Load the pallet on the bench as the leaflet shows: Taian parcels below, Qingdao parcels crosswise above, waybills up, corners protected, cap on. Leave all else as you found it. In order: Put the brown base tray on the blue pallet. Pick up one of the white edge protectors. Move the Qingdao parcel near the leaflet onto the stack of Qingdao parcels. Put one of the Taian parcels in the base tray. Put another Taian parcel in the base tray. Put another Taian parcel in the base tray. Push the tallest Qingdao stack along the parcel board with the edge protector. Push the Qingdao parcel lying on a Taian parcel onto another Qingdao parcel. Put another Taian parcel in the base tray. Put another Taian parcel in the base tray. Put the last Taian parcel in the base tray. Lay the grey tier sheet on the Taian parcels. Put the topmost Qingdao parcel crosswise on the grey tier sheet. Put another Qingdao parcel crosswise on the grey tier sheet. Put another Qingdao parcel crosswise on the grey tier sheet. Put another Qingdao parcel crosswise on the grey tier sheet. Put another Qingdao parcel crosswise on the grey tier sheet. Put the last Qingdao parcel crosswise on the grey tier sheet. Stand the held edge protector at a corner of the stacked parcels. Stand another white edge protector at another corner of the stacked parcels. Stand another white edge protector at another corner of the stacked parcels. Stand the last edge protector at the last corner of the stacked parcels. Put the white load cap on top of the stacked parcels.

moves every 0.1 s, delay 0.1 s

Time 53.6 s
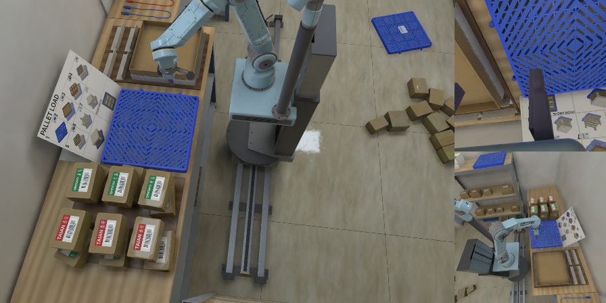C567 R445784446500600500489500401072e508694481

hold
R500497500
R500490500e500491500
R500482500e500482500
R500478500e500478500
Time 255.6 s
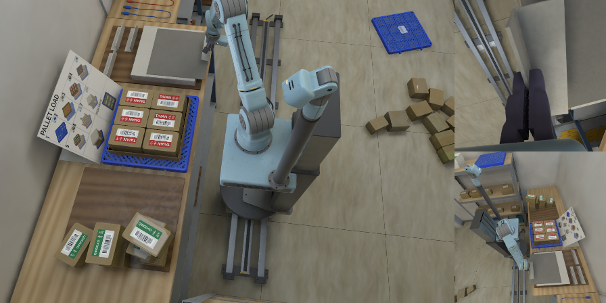C567 R485822522486599501402486512002e504708473

R532500498
R511500499
R500500500500500499500
hold
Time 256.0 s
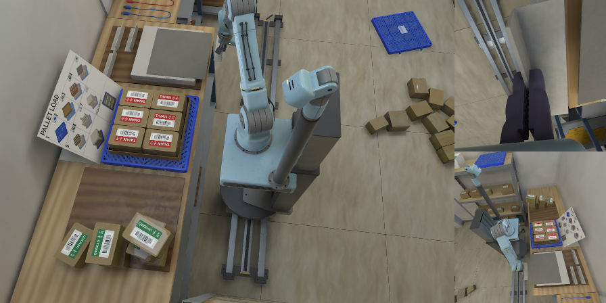C567 R496822522488599501401488512002e512706474

hold
R494515501500500503500
R488529501500500506500
R485529502501500506500
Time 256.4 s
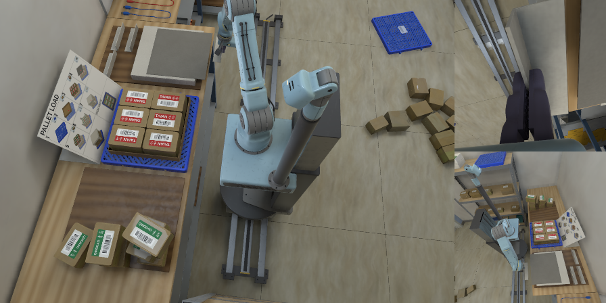C567 R495826522485599501402485512002e512707475

R482519502501500504500
R478509502
R477503503e490506502
R478500503e489504500
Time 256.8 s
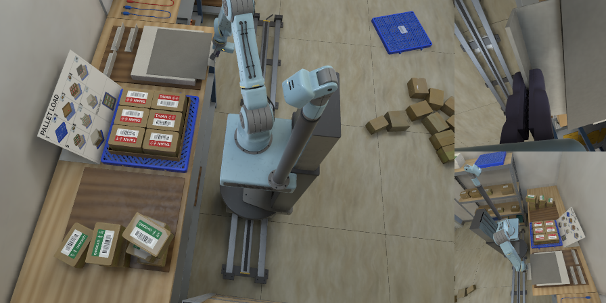C567 R486834523481598501403481512002e512714481

R480500502e487503499
R486500501e490502499
R495500500500500502500e499501501
R500502500501500508500e521502507
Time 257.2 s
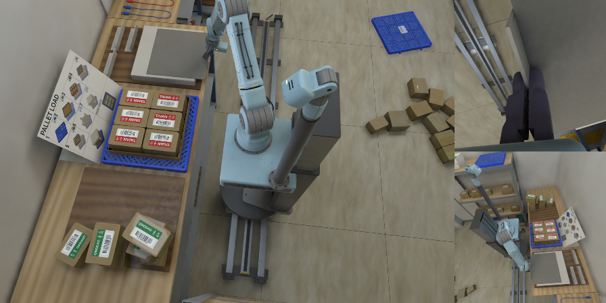C567 R479834524480598501403480511002e507716481

R501503500502500513500
R502503500502500516500
R501500500502500515500
R501492500501500510500
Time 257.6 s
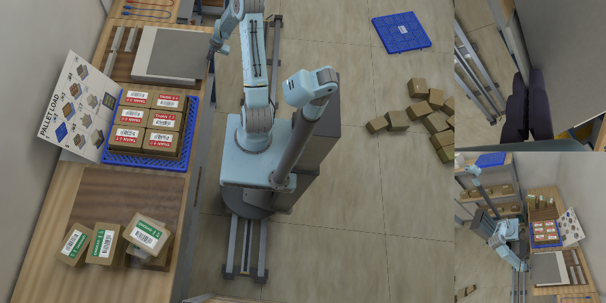C567 R479835524460592504409460511002e527719487

R500482500
R499477500
R500479500
R501487500
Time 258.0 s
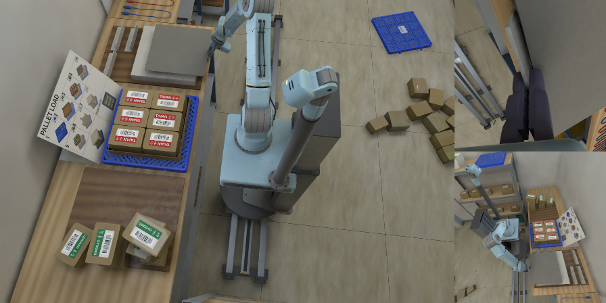C567 R479827524457590504410457510002e529716484

hold
hold
hold
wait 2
Re495499499
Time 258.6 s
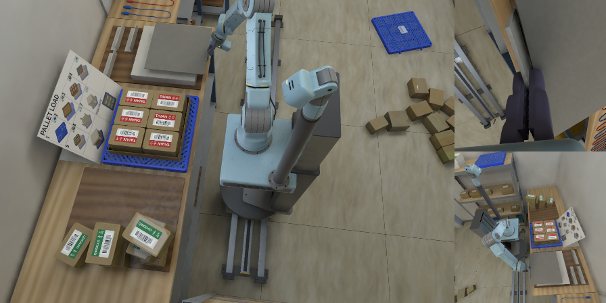C567 R480825524457590504410457511002e529713482

Re490498498
Re488497497
Re488497497
R500487500
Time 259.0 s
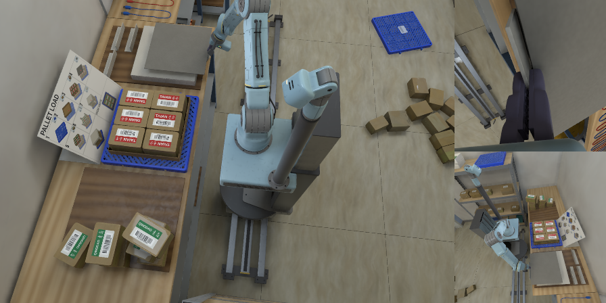C567 R480825524457590504410457511002e525712481

R500468500
R500452500
R499446500
R500445500
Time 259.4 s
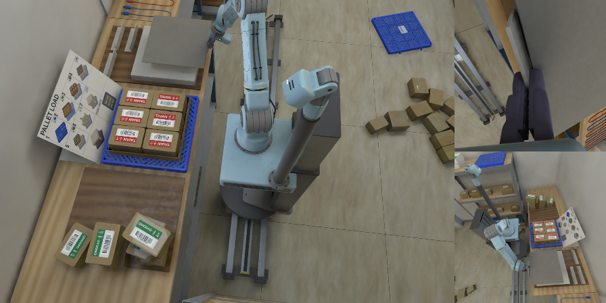C567 R479807524457590504410457511002e521701470

R500444500
R498446496
R495447489
R489454477
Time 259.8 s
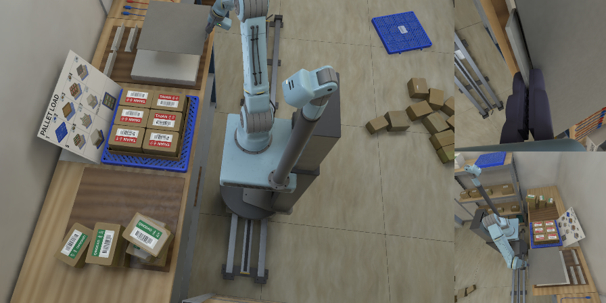C567 R479783522457590504410457511002e520690456

R484466466
R480479457
R478490451
R478498450
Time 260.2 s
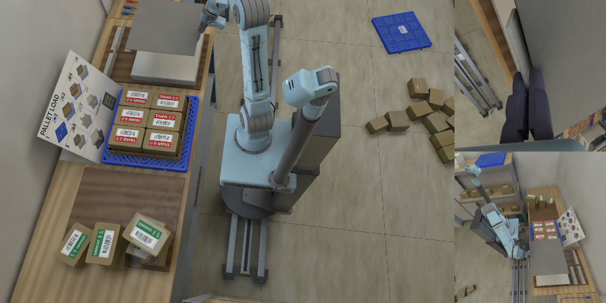C567 R472773506457590504410457511002e520684443

R477500450
R478500448499499499500
R480500447
R482500448
